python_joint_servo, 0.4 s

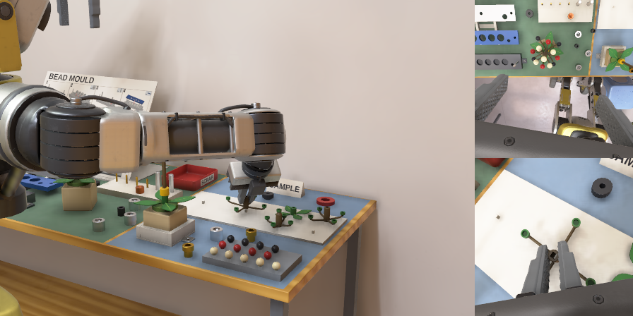R joints 85 21 -106 62 -69 36 -27, 620 -33 38, 33 52 -79, 85 -52 1, 12. L joints 153 40 -124 76 132 -113 31, 400 280 442, 0 0 -100, 0 -100 0, 110. Torso joints 351. Base. Camera -400 -930 527, 71 65 -28, 67 -74 0
right.servo_j([1.486, 0.362, -1.849, 1.089, -1.201, 0.636, -0.477])
right.gripper.move(0.012)
left.servo_j([2.677, 0.693, -2.160, 1.330, 2.298, -1.964, 0.533])
left.gripper.move(0.110)
torso.move(0.351)
base.move(0.000, 0.000, 0.000)

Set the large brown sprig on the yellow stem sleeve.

right.servo_j([1.724, 0.465, -1.959, 1.437, -1.285, 0.617, -0.165])
right.gripper.move(0.009)
left.servo_j([2.677, 0.690, -2.159, 1.325, 2.298, -1.967, 0.531])
torso.move(0.350)
